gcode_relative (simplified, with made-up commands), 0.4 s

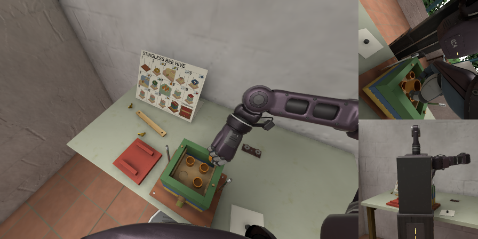R 302 -93 238, 9 29 -95, -95 31 0, 14, tips 13 21 104, 12 58 105, 6 37 54, -9 35 49, -18 34 44. Base. Camera 125 4 647, 60 5 -80, 8 -100 0

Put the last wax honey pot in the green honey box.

G91 G1 X-16.7 Y39.5 Z0.2 A0.2 B-0.1 C16.1 S0.0
